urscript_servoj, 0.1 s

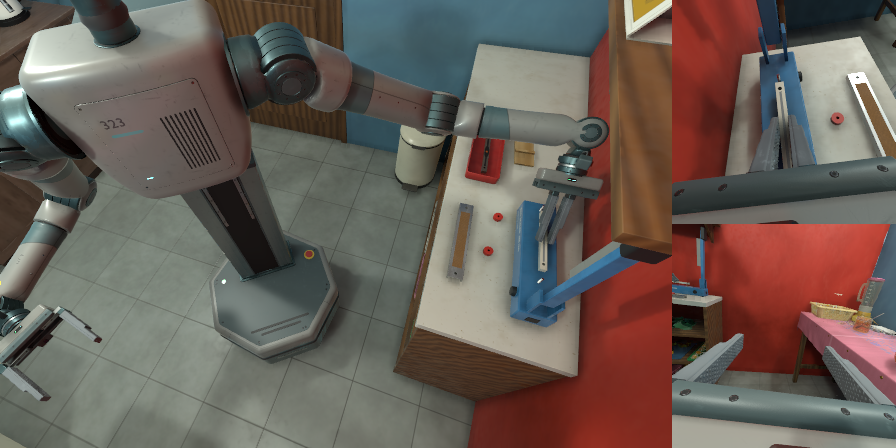R joints -36 18 39 104 -58 72 -95, 323 -402 78, 74 67 -7, 67 -74 0, 128. L joints -8 55 44 59 86 -92 97, 404 770 92, 54 -41 -73, -61 -79 0, 15. Torso joints 762. Base. Camera 648 173 841, -53 12 -84, 31 95 -6
servoj([-0.6291, 0.3166, 0.6790, 1.8172, -1.0075, 1.2622, -1.6579]) # right
rq_move(0) # right
servoj([-0.1367, 0.9644, 0.7594, 1.0372, 1.5058, -1.6138, 1.6855]) # left
rq_move(226) # left
set_torso([0.762])
set_base([0.000, 0.000, 0.0000])

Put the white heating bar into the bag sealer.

servoj([-0.6292, 0.3164, 0.6789, 1.8180, -1.0078, 1.2618, -1.6577]) # right
servoj([-0.1353, 0.9634, 0.7577, 1.0343, 1.5053, -1.6126, 1.6831]) # left
rq_move(255) # left
set_base([0.000, 0.000, -0.0003])
